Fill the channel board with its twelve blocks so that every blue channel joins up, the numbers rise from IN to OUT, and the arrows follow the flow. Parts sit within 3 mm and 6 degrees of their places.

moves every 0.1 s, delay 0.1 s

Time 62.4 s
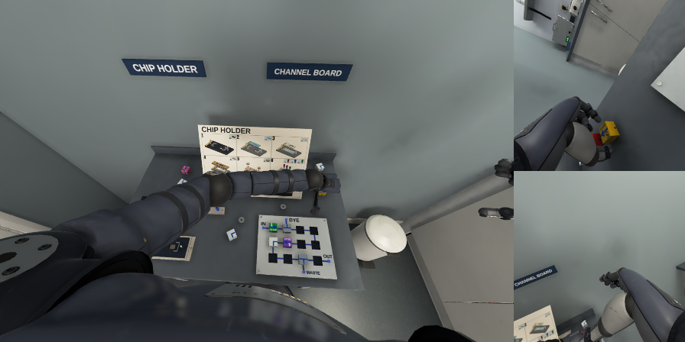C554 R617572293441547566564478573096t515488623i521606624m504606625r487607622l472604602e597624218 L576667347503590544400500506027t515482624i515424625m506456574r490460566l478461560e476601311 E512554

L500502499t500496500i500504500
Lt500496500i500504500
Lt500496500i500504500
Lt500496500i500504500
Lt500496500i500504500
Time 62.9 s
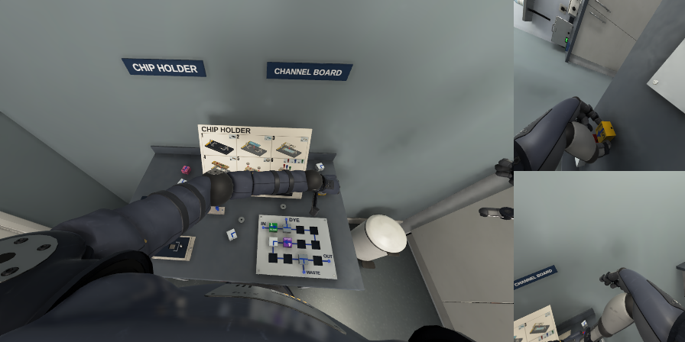C554 R617572293441547566564478573096t515488623i521606624m504606625r487607622l472604602e597624218 L576668347503590544400500507018t515476624i515430625m506456574r490460566l478461560e477601311 E512554

L500499500t500496500i500504500
L500492500t500496499
L499483499t501488497i502512497m500500498r500500497l501499498
L497475496500504500500t501481494i503519494m500500497
L493472491499508501500t501480494i503521493m500500497r500500497l501499497
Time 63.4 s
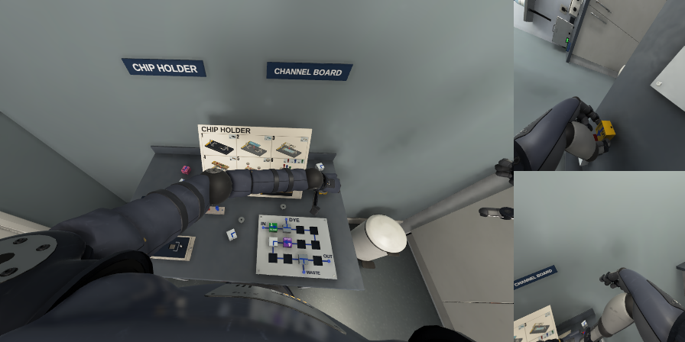C554 R617572293441547566564478573096t515488623i521606624m504606625r487607622l472604602e597624218 L576665346503590544400500507014t516473624i515432626m506456573r490460566l479461559e475600312 E512554

L487477484499512502500t501479493i502521493m500500497r500500497
L484484477499516502500m500500497r500500497l500500498
L482490474499518501500i503521493m500500497r500500497l500500498
L481494473498518502500m500500497r500500497l500500498
L481497473498518502500
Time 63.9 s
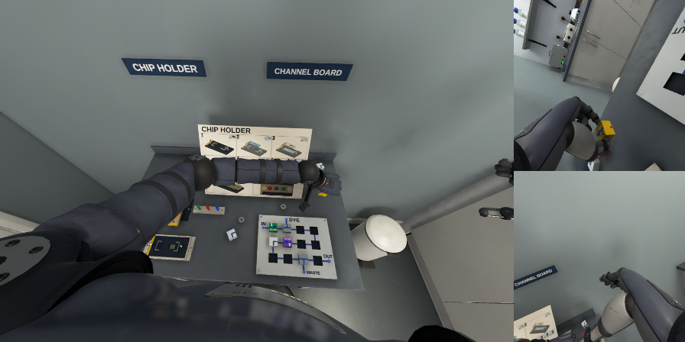C554 R617572293441547566564478573096t515488623i521606624m504606625r487607622l472604602e597624218 L569654337512590541405498531012t515472624i515433625m506456568r490460561l479460555e464595320 E512554

L481499473499518502500m500500497r500499497l500499498
L481500472499518502500e484490507
L481500472499518502500m500500497l500499498
L481501472499518502500
L481501473499518503500m500499498r500499499l500499498
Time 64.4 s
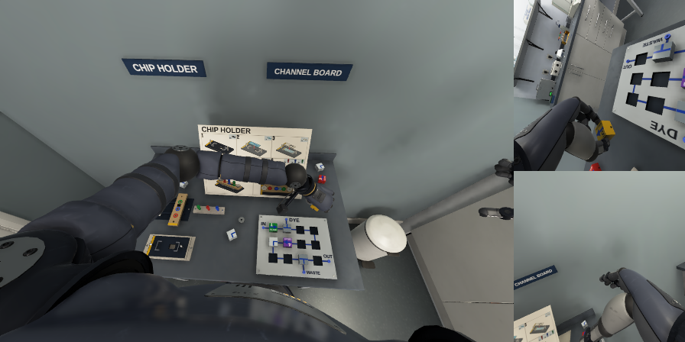C554 R617572293441547566564478573096t515488623i521606624m504606625r487607622l472604602e597624218 L559653322521591534421496561012t515472624i515433625m506456565r490459558l478459552e454590324 E512554

L481500473500518503500
L481500473500518502500
L481500473500517502500r499499499
L481500473500517502500
L481500473500518502500
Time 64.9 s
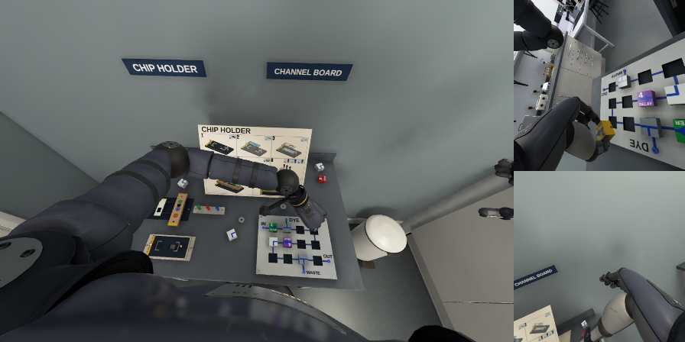C554 R617572293441547566564478573096t515488623i521606624m504606625r487607622l472604602e597624218 L549653306528592526446492584013t515472624i515433625m506455563r490458556l478458551e449588325 E512554

L481500473500518503500
L482501472500518503500
L482501473500517502500e500496502
L482503473501517502500
L482506474501517502500
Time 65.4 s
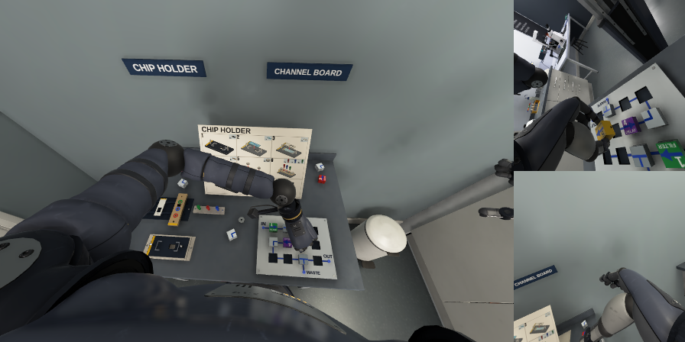C554 R617572293441547566564478573096t515488623i521606624m504606625r487607622l472604602e597624218 L539654291532593517477490597013t515472624i515433625m506455563r490458556l478458551e447587325 E512554

L484511476501516502500
L487515480501514501500
L492516488500509501500
L497515496500504501500
L499510499
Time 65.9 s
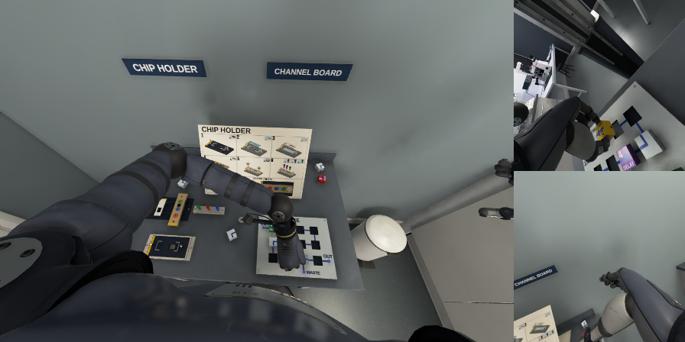C554 R617572293441547566564478573096t515488623i521606624m504606625r487607622l472604602e597624218 L531660280533594510503488599013t515472624i515433625m506455563r490458556l478458551e448589324 E512554

L500505500
hold
L500500500
L500500500
hold
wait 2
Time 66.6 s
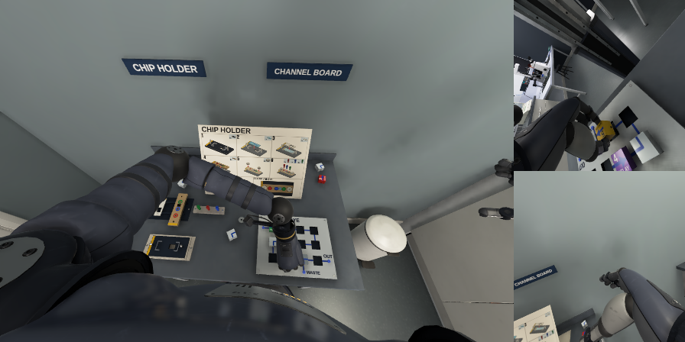C554 R617572293441547566564478573096t515488623i521606624m504606625r487607622l472604602e597624218 L531663279533594510505488599013t515472624i515433625m506455563r490458556l478458551e449591323 E512554

L500502500500503499500
L500505501500505499500
L501505500
L501503499
L501502498
L501502498
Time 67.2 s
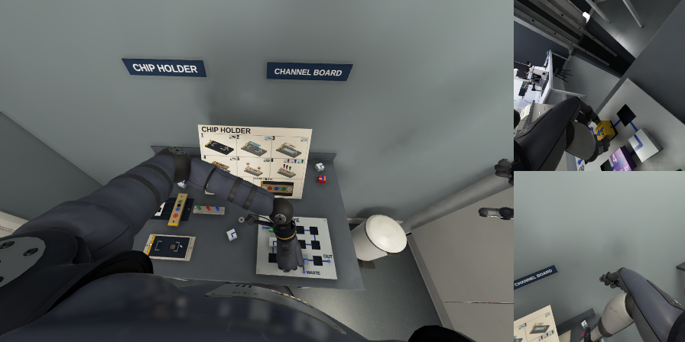C554 R617572293441547566564478573096t515488623i521606624m504606625r487607622l472604602e597624218 L531665279534594508509488599013t515472624i515433625m506455563r490458556l478458551e450592323 E512554

L501502499499500499500
L500503500497500497500
L499504501495500495500
L498504502493500494500
L498504502492500493500
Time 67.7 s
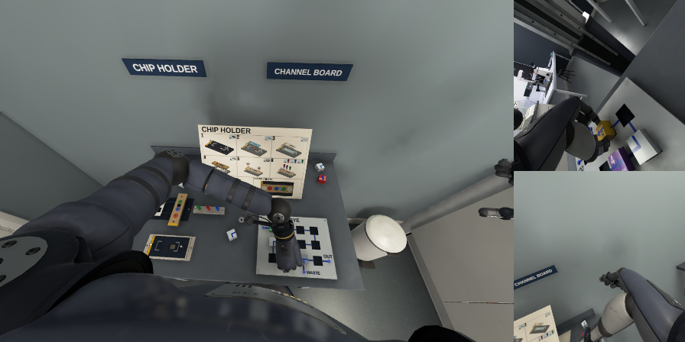C554 R617572293441547566564478573096t515488623i521606624m504606625r487607622l472604602e597624218 L531666279537593505508491599013t516472624i515433625m506455563r490458556l478458551e448594322 E512554

L498504502493500493500t501484496i503516496
L499503502496500496500t500495499i501505499
L500502501t500501500i500499500
Lt500502500i500498500
Lt500503500i500497500
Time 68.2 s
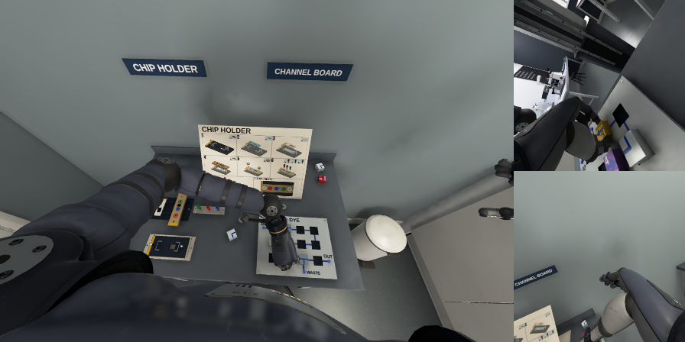C554 R617572293441547566564478573096t515488623i521606624m504606625r487607622l472604602e597624218 L531668280545589496508501600014t516473624i515432625m506455563r490458556l478458551e442597319 E512554

Lt500504500i500497500
Lt500504500
L500500500t501504500i500499500
L500493500t501504500
L499483501e499489507
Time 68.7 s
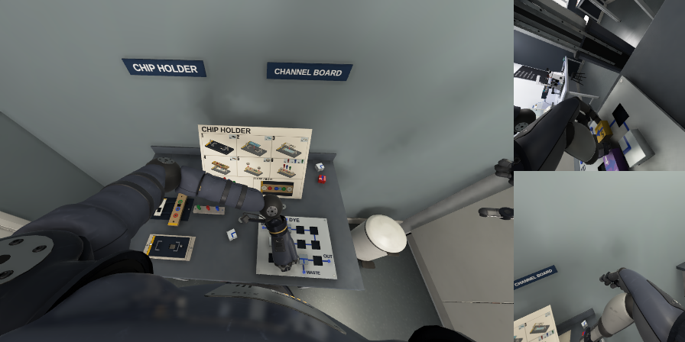C554 R617572293441547566564478573096t515488623i521606624m504606625r487607622l472604602e597624218 L531668280545589496508500600020t515477624i515428625m506455563r490458556l478458551e442597319 E512554

L495475503499499503500t500502500m500501505r500502503l500501501
L490473504497497507500t499504500i500496500m500502507r500502506l501502505
L483477507496495510500i500495500m500501509r500502506l500502504
L477484511495494513500m500500506r500500503l501502506
L473491512495493515500m500499504r500500502
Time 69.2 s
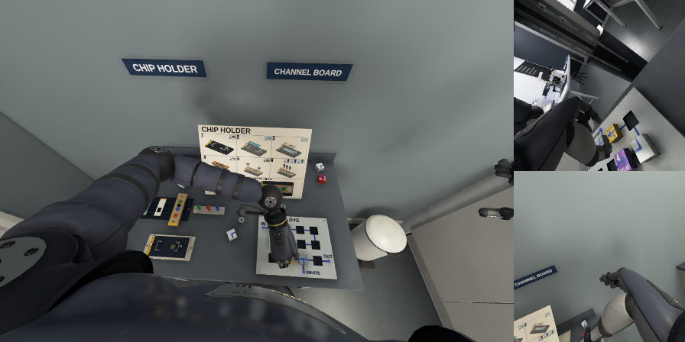C554 R617572293441547566564478573096t515488623i521606624m504606625r487607622l472604602e596624218 L526656282537593495504504600025t515482624i515425625m506457569r490460561l478460554e439590323 E512554

L472495513495492515500m500500502r500500502l501500504
L472497513496492515500m500500502l500500502e488486504
L471499514497493515500r500500502
L471500513497493515500r500500502l500500501
L472500513497493515500r500500502
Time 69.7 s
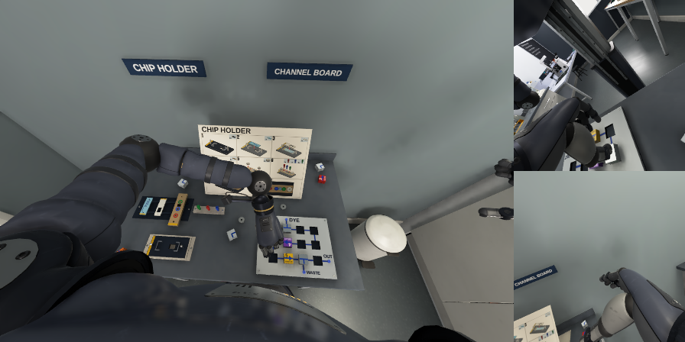C554 R617572293441547566564478573096t515488623i521606624m504606625r487607622l472604602e597624218 L510653289511599491487511599028t515483624i515423625m506457574r490460564l478461559e432583325 E512554

L471500513498493516500
L471501513498492516500
L472503513499492515500e492490501
L472504513499493515500e494490502
L473507513500493515500
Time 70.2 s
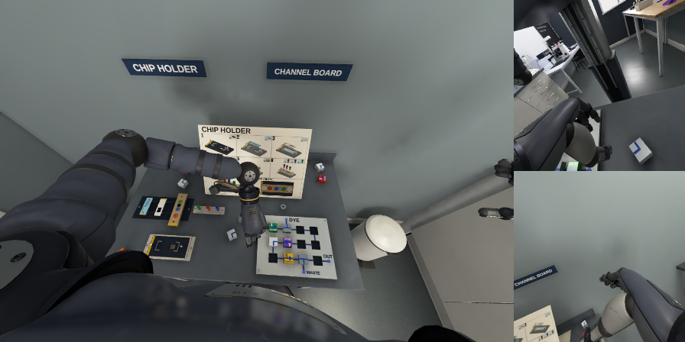C554 R617572293441547566564478573096t515488623i521606624m504606625r487607622l472604602e597624218 L493654296484598486470508595028t515483624i515423625m506457574r490460566l478461560e426578325 E512554

L475510511500494515500
L483513508500496511500
L491514504500497507500
L497511501
L499507500
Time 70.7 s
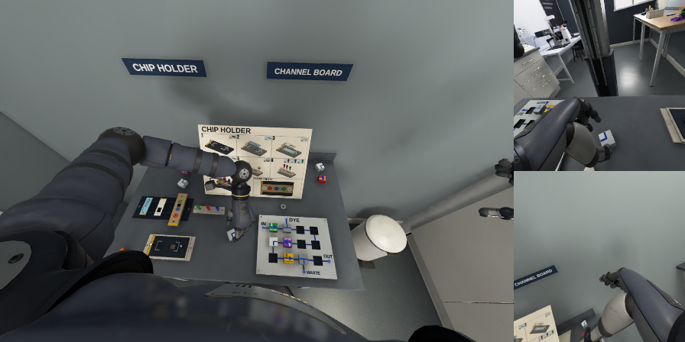C554 R617572293441547566564478573096t515488623i521606624m504606625r487607622l472604602e597624218 L482659301464592483459501591028t515483624i515423625m506457574r490460566l478461560e425578325 E512554

L500503500
hold
hold
L500506500
L500512500
L500515499
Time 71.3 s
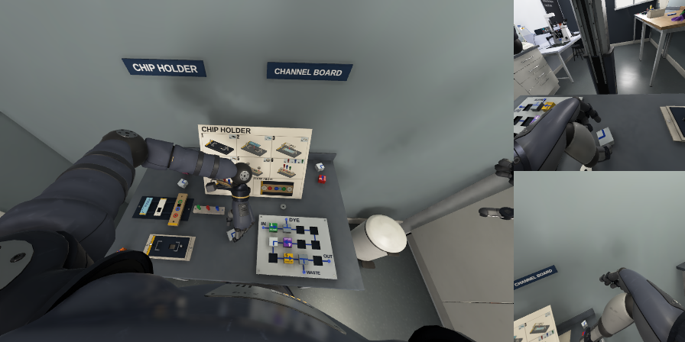C554 R617572293441547566564478573096t515488623i521606624m504606625r487607622l472604602e597624218 L481662301464592483459500591028t515483624i515423625m506457574r490460566l478461560e426579325 E512554

L501514499500499500500t500496500i500504500
L500511500i500505500
L500506500t500496500
L500503500t500497500i500505500
Lt500497500i500505500
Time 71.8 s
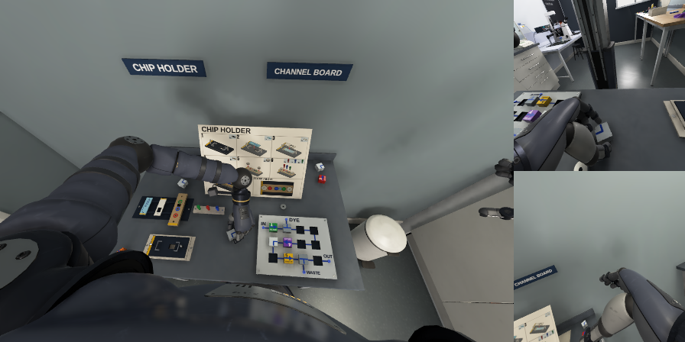C554 R617572293441547566564478573096t515488623i521606624m504606625r487607622l472604602e597624218 L481668301464592483458500591022t515479624i515427625m506457574r490460566l478461560e427583324 E512554

Lt500497500
Lt500497500i500505500
Lt500497500i500505500
L500498500t500497500i500505500
L500492500i500504499e499492503
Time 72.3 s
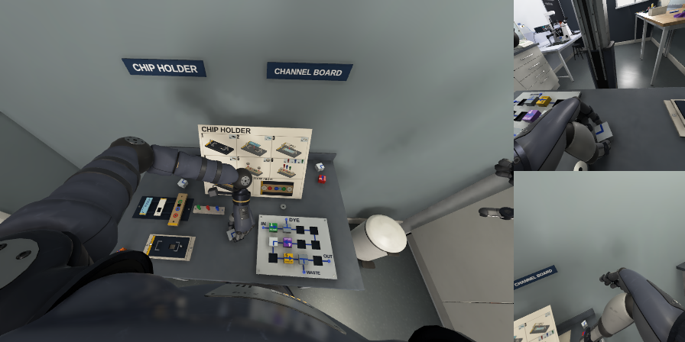C554 R617572293441547566564478573096t515488623i521606624m504606625r487607622l472604602e597624218 L481669301464592483459500591016t515476624i515433626m506457574r490460566l478461560e427583324 E512554

L500484500t501489498i502511497m500500497r500500498l501500498
L501480499500496501500t502481495i503518494r500500497
L503480498500492501500t502479493i503519493m500500497l501500497
L506482497500487501500t502478494i503521493m500500497r500500497l501500497
L511484495500483501500m500500497r500500497
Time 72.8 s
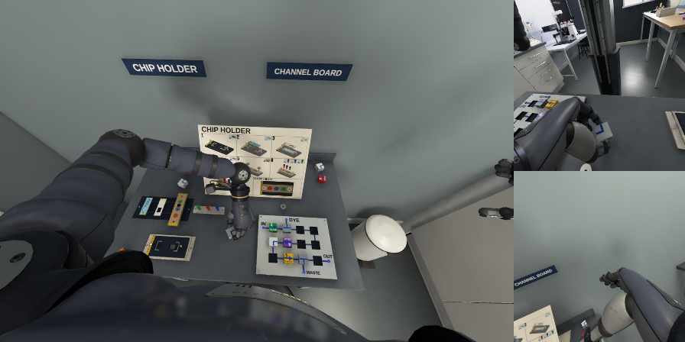C554 R617572293441547566564478573096t515488623i521606624m504606625r487607622l472604602e597624218 L482660300464591480451500587013t515474624i515435625m506456571r490460563l479461557e424579325 E512554

L514488493500481501500m500500497l501500498
L516491492500481501500m500500497r500500497l500500498e491496498
L516494492500481501500e493497498
L517495492500481501500m500500497r500499497l500500498e494500497
L517497491500482501500e494500497
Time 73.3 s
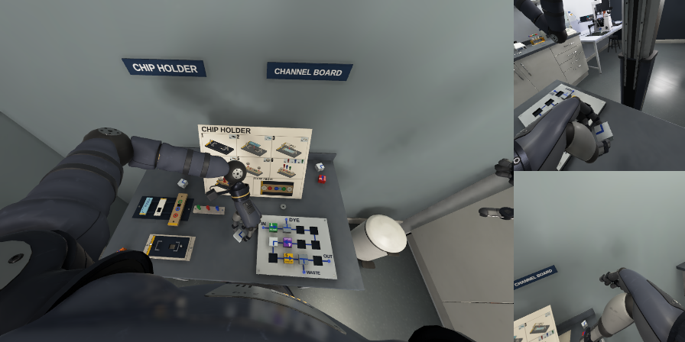C554 R617572293441547566564478573096t515488623i521606624m504606625r487607622l472604602e597624218 L491654296471591469424498565013t515474624i515435625m507456567r490460559l479461554e419576324 E512554

L517498491499482501500m500500497r500499498l500499498e496500498
L517499491499481501500
L518499491500481501500
L518500492500481501500m500499499r500499499l500499499
L518500493499481501500
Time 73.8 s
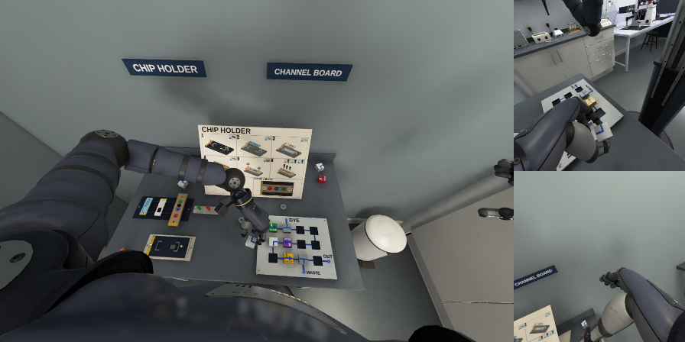C554 R617572293441547566564478573096t515488623i521606624m504606625r487607622l472604602e596624218 L501654291482590460406496534013t515474624i515435625m507456564r490459557l478460552e417577322 E512554

L518500494499482501500
L519500495500482500500r499498499l500499499
L519500495500481500500e506498504
L519500496499481501500e506501503
L519499496498481501500
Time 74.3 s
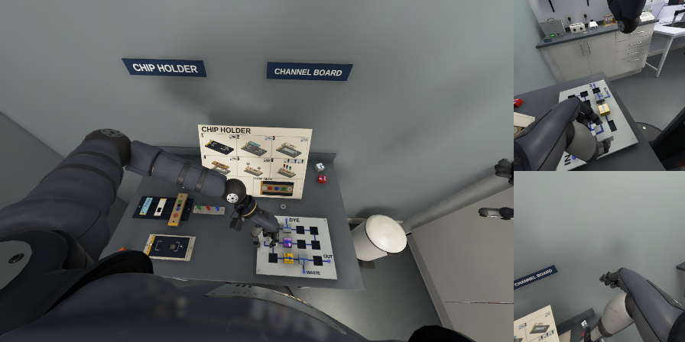C554 R617572293441547566564478573096t515488623i521606624m504606625r487607622l472604602e597623218 L512654288495589455400495500014t515474624i515435625m507455563r490457556l478458550e418577323 E512554

L519499496499481501500
L519500497499481501500
L519500498499481500500
L519500499499481500500
L520500500499481500500
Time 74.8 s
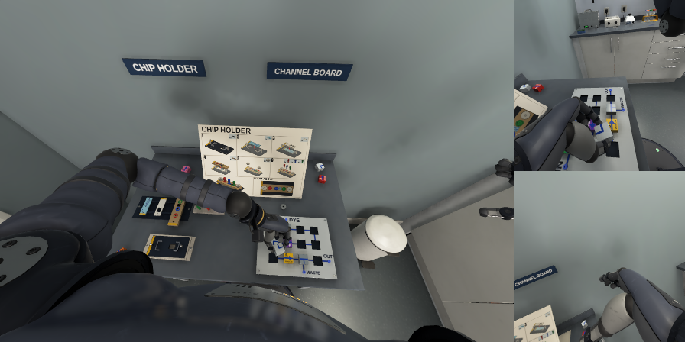C554 R617572293441547566564478573096t515488623i521606624m504606625r487607622l472604602e597624218 L523653286511588454406493466014t515474624i515435625m507455563r490457555l478458550e419588319 E512554

L520500500499480500500
L520501501499480500500
L519500501499481500500
L519500501499481500500
L519500502499481500500
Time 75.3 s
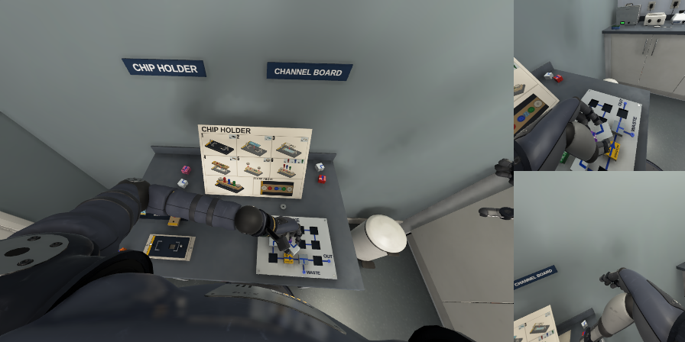C554 R617572293441547566564478573096t515488623i521606624m504606625r487607622l472604602e597624218 L534653286527587458425492435014t515474624i515435625m507455563r490457555l478458550e423605308 E512554

L519501503499482500500e520522483
L519501504499482500500e521520484
L519501504500481500500e523520481
L519502503500481500500e524519480
L519503503499481499500
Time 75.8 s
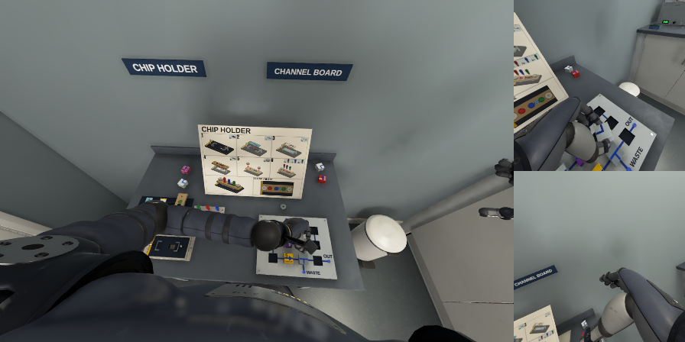C554 R617572293441547566564478573096t515488623i521606624m504606625r487607622l472604602e597624218 L545654288540586468452490413014t516474624i515435625m507455563r490457555l478458550e433617298 E512554

L519505504499482499500
L518506504499482499500
L517509503499483500500
L514513502500485500500
L508515501500490500500e512505488
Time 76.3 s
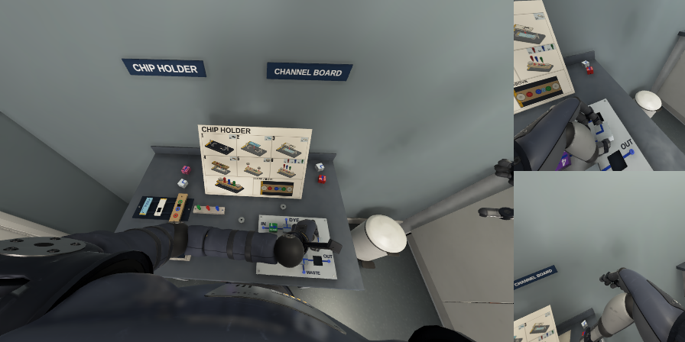C554 R617572293441547566564478573096t515488623i521606624m504606625r487607622l472604602e597624218 L556658291549585481484488402014t516474624i515435625m507455563r490457555l478458550e447626286 E512554

L503514500e504502495
L500510501500499499500e500501498
L499505500
hold
L500501499
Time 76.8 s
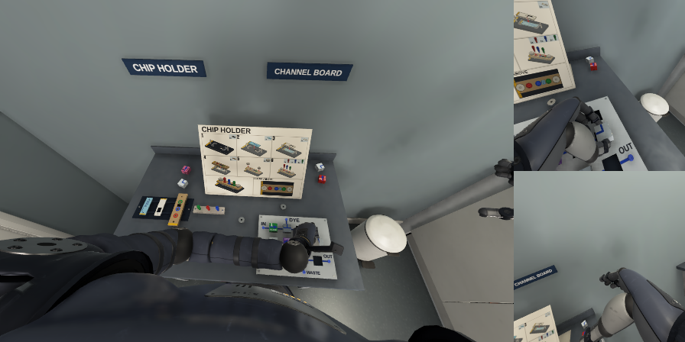C554 R617572293441547566564478573096t515488623i521606624m504606625r487607622l472604602e597624218 L557663291551585485490488401014t516474624i515435625m507455563r490457555l478458550e450627282 E512554

hold
L500500500
hold
hold
hold
L500500501
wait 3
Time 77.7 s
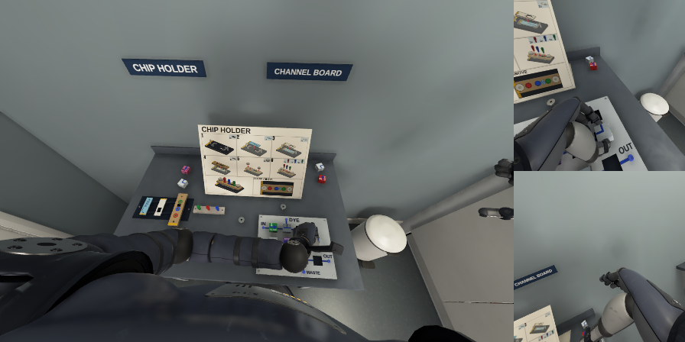C554 R617572293441547566564478573096t515488623i521606624m504606625r487607622l472604602e597624218 L557663292551585485490488401014t516474624i515435625m507455563r490457555l478458550e450627282 E512554

L498502500500498500500
L497504501500497500500
L497504501
L498503501
L498502502
L498502502
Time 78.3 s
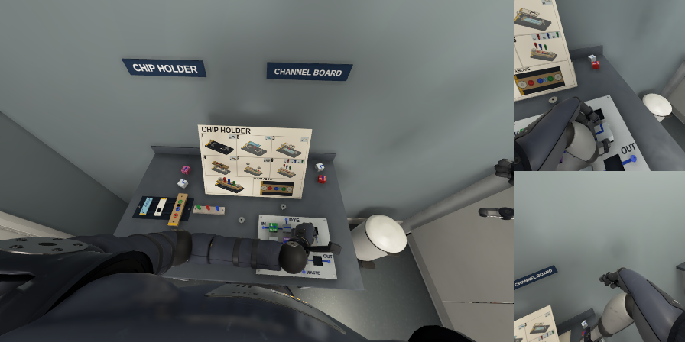C554 R617572293441547566564478573096t515488623i521606624m504606625r487607622l472604602e597624218 L556665292551585486493488401014t516474624i515435625m507455563r490457555l478458550e449628281 E512554

L499501502501500501500
L500502501502500503500
L501503499505500505500
L502504497507499506500
L502504497508499507500t499478493i503519493
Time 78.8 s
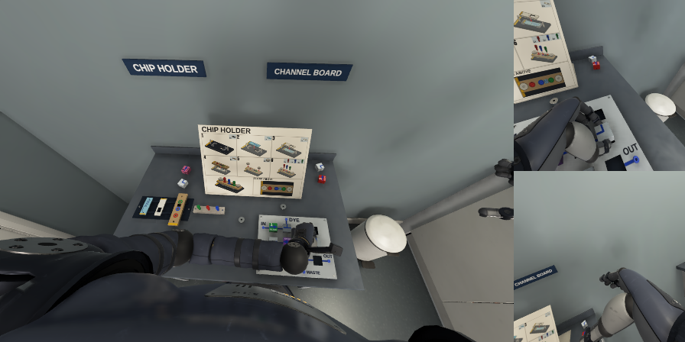C554 R617572293441547566564478573096t515488623i521606624m504606625r487607622l472604602e597624218 L556666293548587489493492401014t517475624i515436625m507455563r490457555l478458550e451628281 E512554

L502504497507500507500t499483495i502515495
L502502498t501494499i501505499
L500502500501500501500t501501500i500499500
Lt501503500i500499500
L500500500t501504500i500497500
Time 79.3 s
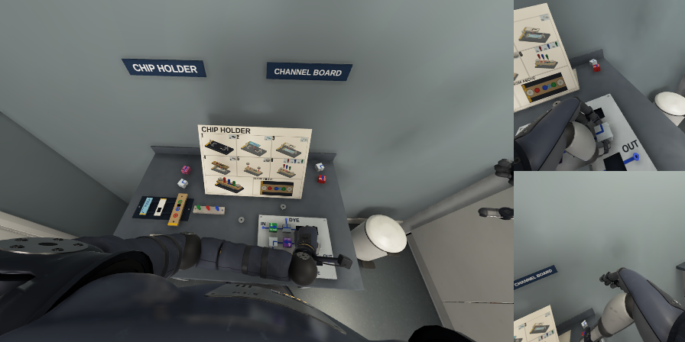C554 R617572293441547566564478573096t515488623i521606624m504606625r487607622l472604602e596624218 L557668292541591498494500400016t516475624i515434626m507455563r490457555l478458550e455628279 E512554

Lt501504500i500497500
Lt500504500i500494500m500501505r500502504l501502504
Lt499501500m500502507l500501503
Lm500502508r500502507l501502506
L500495500m500500506r500500504l500501503e501499504
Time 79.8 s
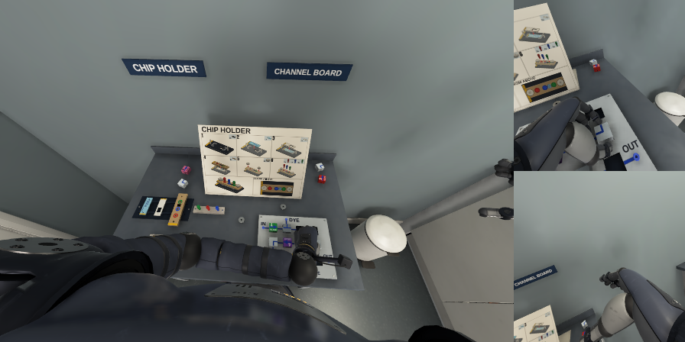C554 R617572293441547566564478573096t515488623i521606624m504606625r487607622l472604602e596624218 L557668292540591498494500400023t516480624i515428626m507457567r490459558l478460553e455628279 E512554

L500487500t499499500m500499504r500500503l501502503e501498506
L495477501500499500500r500500502l501501503e499498505
L486471502500496501500r500500502e494499503
L472473505499493502500t500504500i500496500m500500501r500500502e486500502
L459482509499491502500r500500502l500499501e475500501
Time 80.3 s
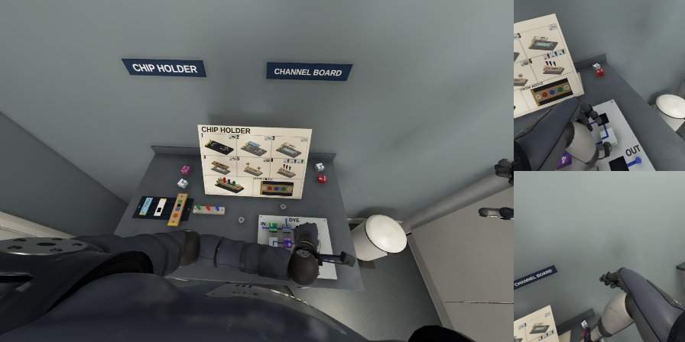C554 R617572293441547566564478573096t515488623i521606624m504606625r487607622l472604602e596624218 L554659292540592499496500400023t515479624i515427626m507456573r490459564l479462558e454627281 E512554

L452491511499490502500e467500499
L449497512499489503500r500501501e464499497
L449500513499488503500e463497496
L451500514499488502500e463494497
L451501515499489502500e462492497
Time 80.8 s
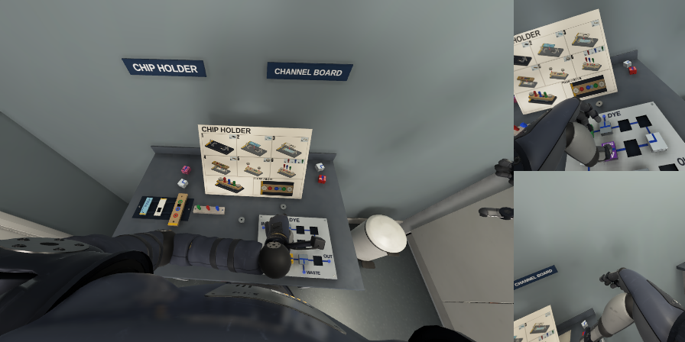C554 R617572293441547566564478573096t515488623i521606624m504606625r487607622l472604602e597624218 L529653298536593505516499401028t515483624i515423626m507457574r490460566l478461559e437627280 E512554

L451501517499489502500e462490497
L451500518499488502500e463488497
L451500518500488502500e464486497
L452500519500489502500e464484497
L453500520500489501500e465482497
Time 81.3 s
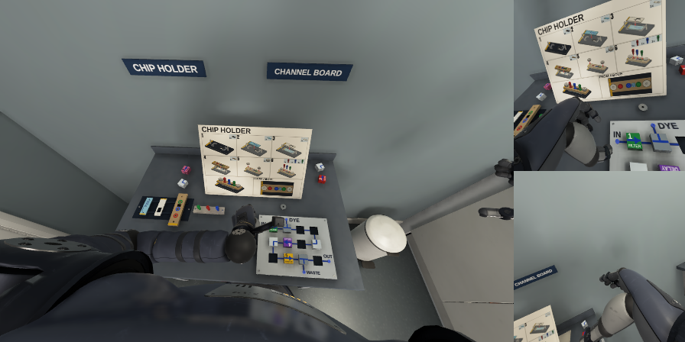C554 R617572293441547566564478573096t515488623i521606624m504606625r487607622l472604602e597624218 L502654308531594511537498407028t515483624i515423626m507457574r490460566l478461559e416621279 E512554

L453500521500488501500e467480497
L453500522500488501500e469478497
L454500523500488501500e470476498
L454500524500489501500
L454500525500489501500
